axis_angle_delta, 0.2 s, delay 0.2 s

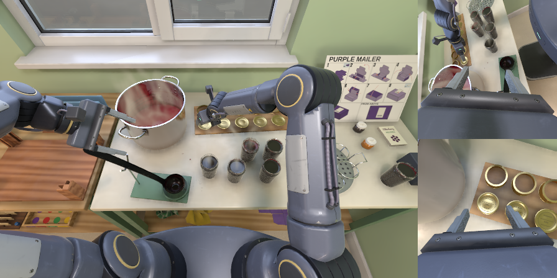R 623 6 89, 46 21 -86, 42 -91 0, 81. L 369 226 315, 20 -65 -73, -88 22 -43, 81. Base. Head 0 54. Camera 46 1 756, 58 0 -82, 0 -100 0

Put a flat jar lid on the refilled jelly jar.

right position: 1.5 0.9 -0.7; rotation: -0.23 0.60 -0.76 2.7
left position: -0.1 -4.2 -0.9; rotation: -0.73 0.54 0.41 22.0
base: 0.0 0.0 0.0
head: 0.1 -0.1
